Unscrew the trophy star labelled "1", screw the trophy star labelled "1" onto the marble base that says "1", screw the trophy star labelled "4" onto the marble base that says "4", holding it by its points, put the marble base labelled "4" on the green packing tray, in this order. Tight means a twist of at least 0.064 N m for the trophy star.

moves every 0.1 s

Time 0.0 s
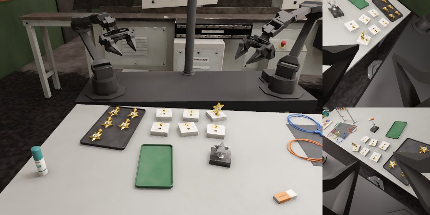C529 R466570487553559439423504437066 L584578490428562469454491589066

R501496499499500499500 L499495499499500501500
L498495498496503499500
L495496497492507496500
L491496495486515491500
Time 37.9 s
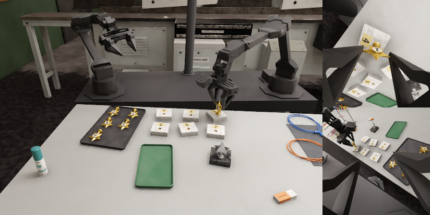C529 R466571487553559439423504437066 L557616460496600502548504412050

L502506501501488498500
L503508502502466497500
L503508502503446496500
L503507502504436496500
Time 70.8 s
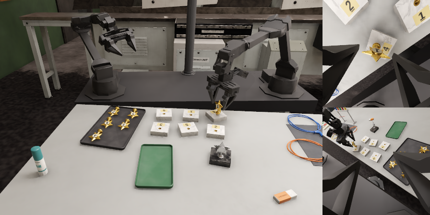C529 R466571487553559439423504437066 L557615460496600502456496590066

L497484499495554504500
L497484499494565504500
L497484499494568504500
L497484499494568504500
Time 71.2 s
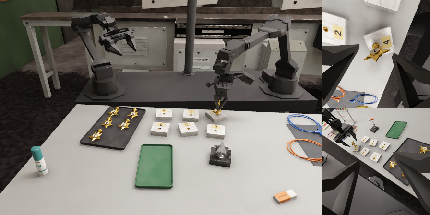C529 R466571487553559439423504437066 L557615460495600502527499596066

L497484499494568504500
L497484499494569504500
L497484499494569504500
L497484498494568504500
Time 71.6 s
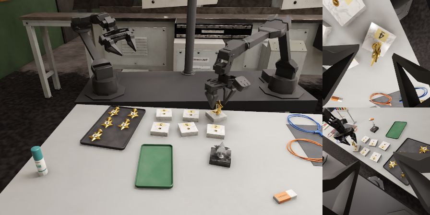C529 R466571487553559439423504437066 L557615460495600502582502557066

L497484498494568504500
L497484498494568504500
L497484498493568504500
L497484498493568504500
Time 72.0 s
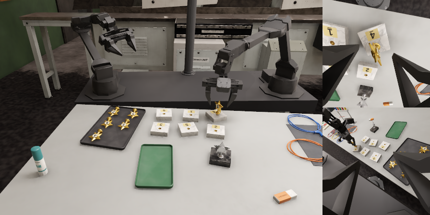C529 R466571487553559439423504437066 L557615460495600502596505473066

L497484498493568504500
L497484498493568504500
L497484498494557503500
L497484498495536503500
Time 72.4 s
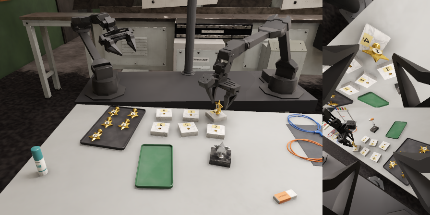C529 R466571487553559439423504437066 L557615460495600502559505420066

hold
hold
hold
hold
L497484499498501503460
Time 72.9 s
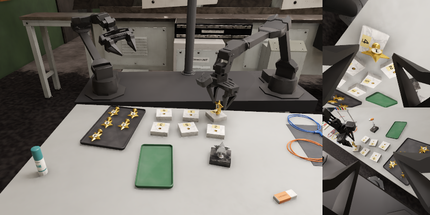C529 R466571487553559439423504437066 L557615460495600502548504412066

L497484499498501503460
L497484499498501503460
L497484499498501503490
L498490499499501502490
L501499501500500499490
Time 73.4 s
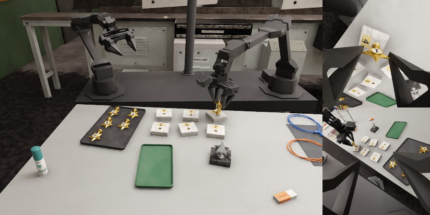C529 R466571487553559439423504437066 L557615460495600502547504412049

L502505502502488497500
L502506502503466497500
L502506502503446496500
L502507502503435496500
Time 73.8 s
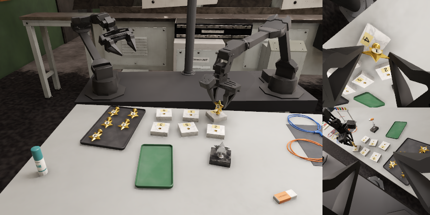C529 R466571487553559439423504437066 L558615460496600502571504430049

L502507502503433496500
L502507502503432496500
L502508502504432496500
L502508502504432497500
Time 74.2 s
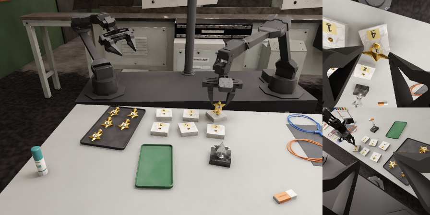C529 R466571487553559439423504437066 L558615460496600502599504490049

L502508501504432497500
L502508501504432497500
L502508501504432496500
L503508501504432496500
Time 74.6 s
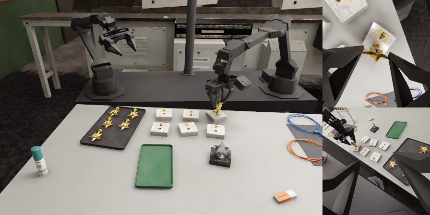C529 R466571487553559439423504437066 L558615460496600502571501570049

L503508501504431496500
L503507501504431496500
L502507501504431496500
L502508501504432496500
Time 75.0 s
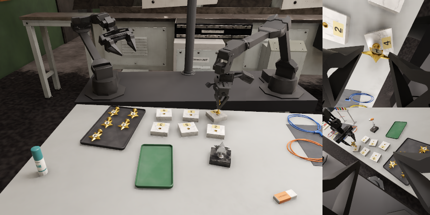C529 R466571487553559439423504437066 L558615460496600502500498600049

L501502501503444498500
L498490499500464502500
L496485499499483503517
L496484499498494504500
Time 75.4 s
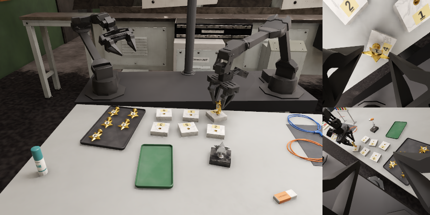C529 R466571487553559439423504437066 L557615460496600502453496588060

hold
hold
L497484499497512503500
L497484499496534504500
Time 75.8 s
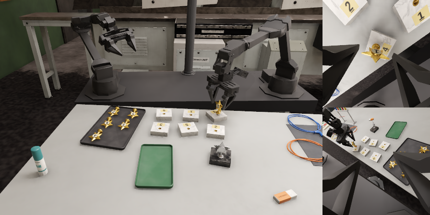C529 R466571487553559439423504437066 L557615460495600502457496590066

L497484499494554504500
L497484498494565504500
L497484498494568504500
L497484498494568504500
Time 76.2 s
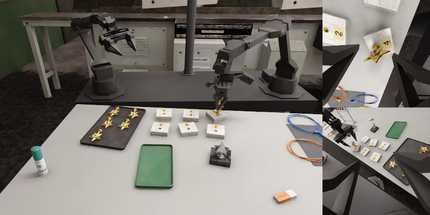C529 R466571487553559439423504437066 L557615460495600502528499596066

L498484498494568504500
L498484498494568504500
L498484498494568504500
L498484498494567504500
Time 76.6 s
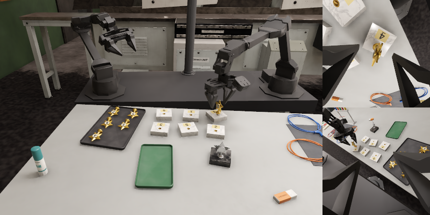C529 R466571487553559439423504437066 L557615460495600502587503549066

L498484499494567504500
L498484499493568504500
L498484499493568504500
L498484499493568503500
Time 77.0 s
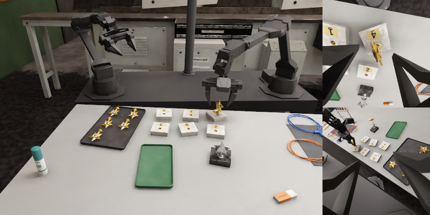C529 R466571487553559439423504437066 L557615460495600502596505473066

L498484499493568503500
L498484499494568503500
L498484499495557503500
L498484499496536503500
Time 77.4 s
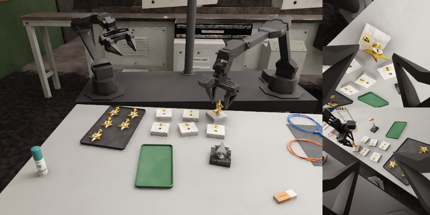C529 R466571487553559439423504437066 L557615460496600502555504416066

hold
hold
hold
hold
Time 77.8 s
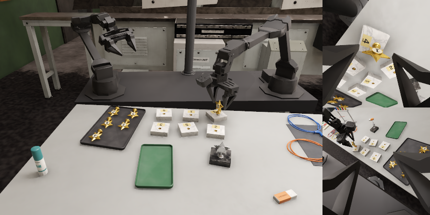C529 R466571487553559439423504437066 L557615460496600502548504412066

L497484499497501503460
L497484499497501503460
L497484499498501503460
L497484499498501503490
L498490500499500502490
L501501501500500499490
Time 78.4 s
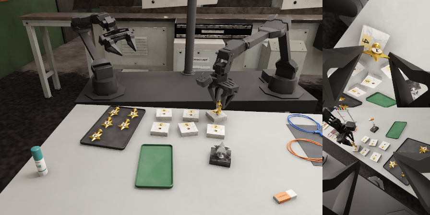C529 R466571487553559439423504437066 L557615460496600502547504412049

L502507502502488498500
L503507502502466497500
L503508502503446496500
L503508502504436496500
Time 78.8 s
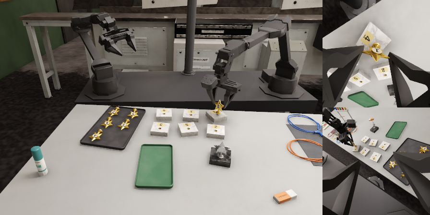C529 R466571487553559439423504437066 L557615460496600502578504437049

L503508502504433496500
L502507502504432496500
L502507503504431496500
L502508502504431496500
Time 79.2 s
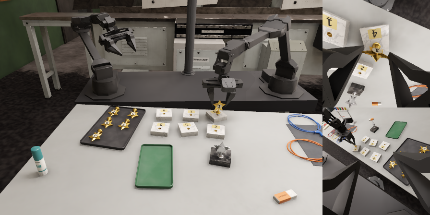C529 R466571487553559439423504437066 L558615460496600502600504500049

L502508502504432496500
L502508502504432496500
L502507502504432496500
L502507502504432497500
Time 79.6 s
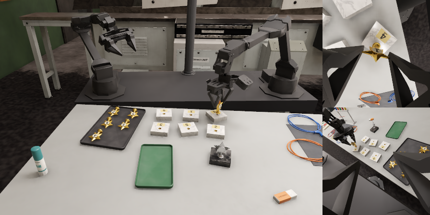C529 R466571487553559439423504437066 L558615460496600502563500577049

L502507502504432497500
L502508502503432497500
L502508502503431496500
L502508501503431496500
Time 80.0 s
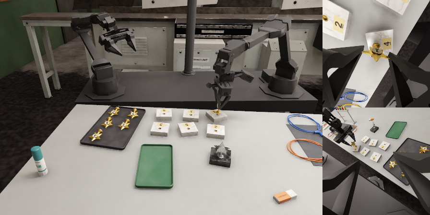C529 R466571487553559439423504437066 L558615460496600503490497599049

L500501501502444498500
L498489499500465502500
L496483498498484503517
L496482498
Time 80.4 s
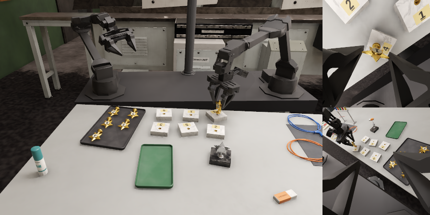C529 R466571487553559439423504437066 L558615460496600503452496588049

L496482498497498504500
hold
hold
hold
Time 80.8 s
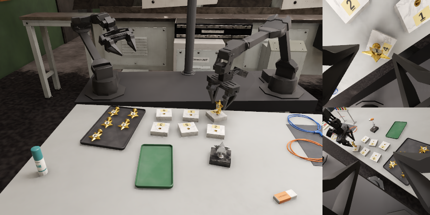C529 R466571487553559439423504437066 L558615460496600503451496587066

L497482498497512504500
L497482498496534504500
L497483498495554504500
L497483498494565504500
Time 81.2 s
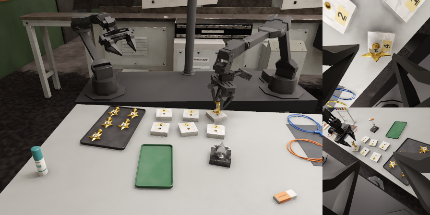C529 R466571487553559439423504437066 L558615460496600503479496598066

L496483498494568504500
L496483498494568504500
L496483498494568504500
L496484498494568504500
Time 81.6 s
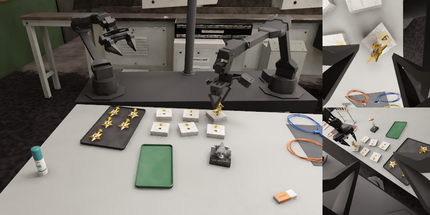C529 R466571487553559439423504437066 L558615460496600503562500579066

L496484498494568504500
L496484498494568504500
L497485498494569504500
L497485498494569504500
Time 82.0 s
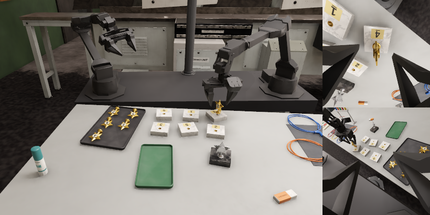C529 R466571487553559439423504437066 L557615460496600503599504512066

L497485498494569504500
L497485498494568504500
L497486498493568504500
L497486498493568504500
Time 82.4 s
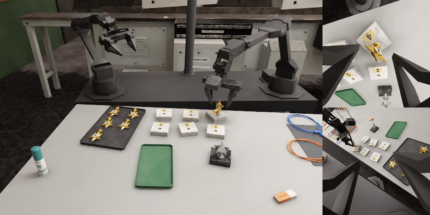C529 R466571487553559439423504437066 L557615460496600502578505438066

L497486498494556504500
L497486499496536503500
hold
hold
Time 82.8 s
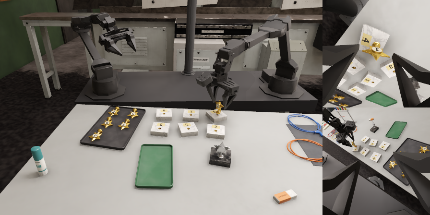C529 R466571487553559439423504437066 L557615460495600502548504412066

hold
hold
L497486499498501503460
L497486499498501503460
L497486499498501503460
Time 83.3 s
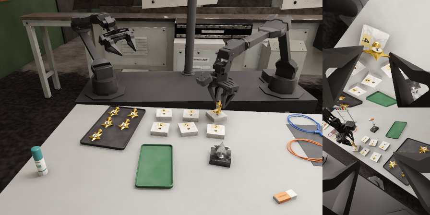C529 R466571487553559439423504437066 L557615460495600502547504412050

L497486499498500503490
L499492499499500501490
L503502500500500499490
L504507501502488498500
L505508501502466497500
L504508502503446496500
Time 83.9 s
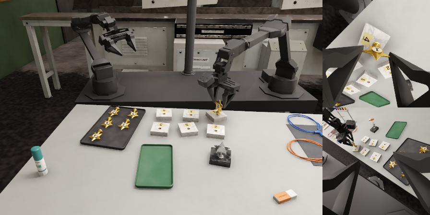C529 R466571487553559439423504437066 L557615460495600502557504418050

L504508502504435496500
L503508502504432496500
L503507502504432496500
L503507502504431496500
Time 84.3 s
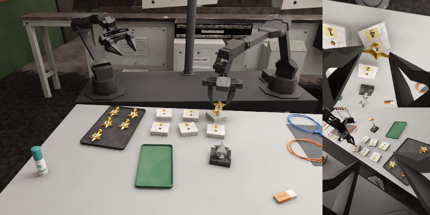C529 R466571487553559439423504437066 L557615460496600502598504480050

L502507503504432496500
L502507503504431496500
L502507503504432497500
L501507503504432497500
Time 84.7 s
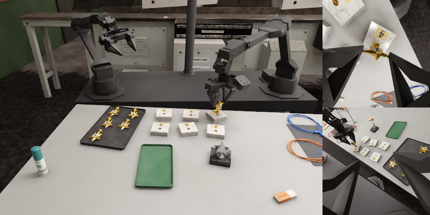C529 R466571487553559439423504437066 L558615460496600502577502563050

L501508503504432497500
L501508503504431497500
L501508503504431497500
L501508503504431497500
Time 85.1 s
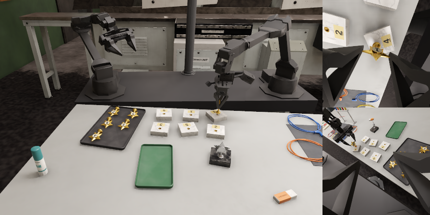C529 R466571487553559439423504437066 L558615460496600502510498599050

L501508502503432497500
L499502501502443499500
L496491498500464502500
L495485498498484504517
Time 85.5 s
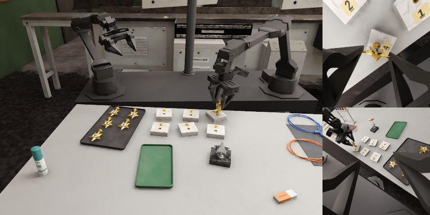C529 R466571487553559439423504437066 L558615460496600503453496588049

hold
L495485497
hold
L496485498497512503500
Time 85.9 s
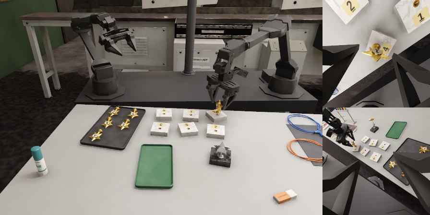C529 R466571487553559439423504437066 L557615460496600502452496588066

L497485499496533504500
L497485498495553504500
L497485498494564504500
L497485498494567504500
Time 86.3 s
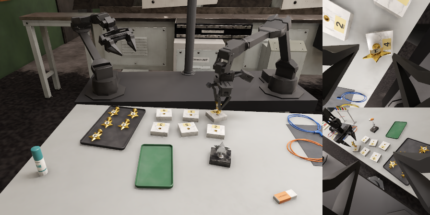C529 R466571487553559439423504437066 L557615460495600502508498600066

L497484498494568504500
L497484498494568504500
L497485498494568504500
L497485498494568504500
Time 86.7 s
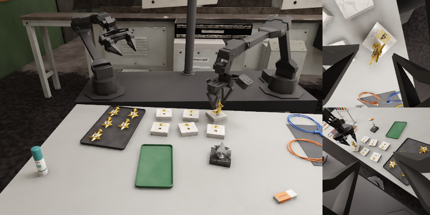C529 R466571487553559439423504437066 L557615460495600503576502565066

L497485498493568504500
L497485498493568504500
L497485498493568504500
L497485498493568503500
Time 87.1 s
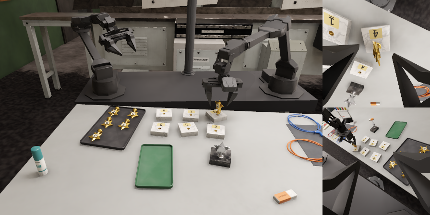C529 R466571487553559439423504437066 L557615460495600502600505493066

L498485498494568503500
L497485499494568503500
L497485499494568503500
L497485498494557504500
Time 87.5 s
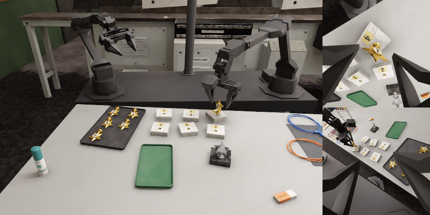C529 R466571487553559439423504437066 L557615460496600502566505425066

L497485498495536504500
hold
hold
hold
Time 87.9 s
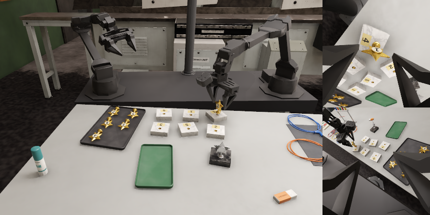C529 R466571487553559439423504437066 L557615460495600502548504413066

hold
L498485499498500502460
L498485499498500502460
L498485499498500502460
L497485499498500503490
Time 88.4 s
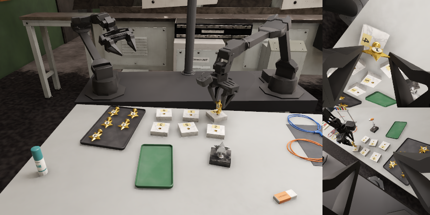C529 R466571487553559439423504437066 L557615460495600502548504413049

L498491500499500502490
L501502502500500499490
L502507503502490498500
L502508503502470497500
L502508503503453497500
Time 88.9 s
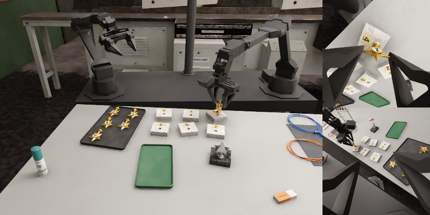C529 R466571487553559439423504437066 L557615460496600502558504418049

L502508503503443497500
L502508503504441497500
L502508503504441497500
L500502503503451499500
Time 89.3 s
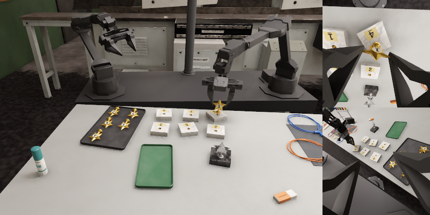C529 R466571487553559439423504437066 L558615460496600502598504479049

L498491502501469502500
L496486501499486503517
L496485501
hold
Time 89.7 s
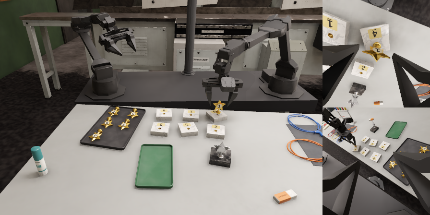C529 R466571487553559439423504437066 L557615460496600502600504497066

hold
L497485500498507503500
L497485499497521504500
L497485499496538504500
L497485499495553504500
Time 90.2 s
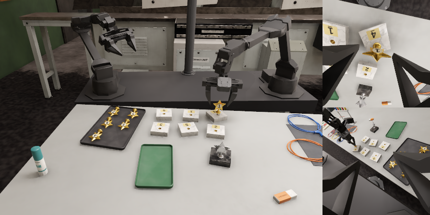C529 R466571487553559439423504437066 L557615460496600502597505478066

L497485498494561504500
L497485498494566504500
L497484498493566504500
L498483498493566505500
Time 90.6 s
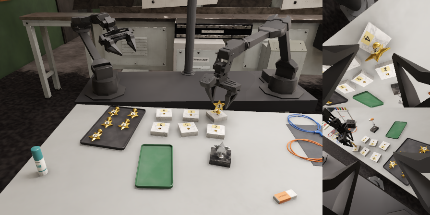C529 R466571487553559439423504437066 L557615460495600502558505419066

L497483497491562511500
L497484497490555519500
L497482496491537528500
L497481494494514532500
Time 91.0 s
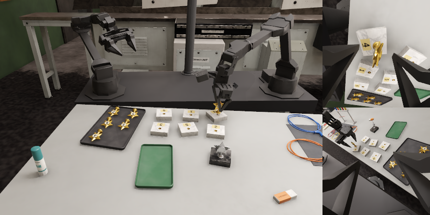C529 R466571487553559439423504437066 L557617460484599503497503400066

L499481493497499529500
L499481494498494520500
hold
hold
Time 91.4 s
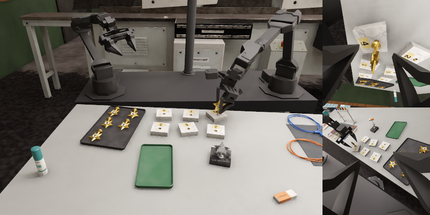C529 R466570487553559439423504437066 L557618459463593504497503400066

hold
hold
L499477498
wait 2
L499477497497499505460
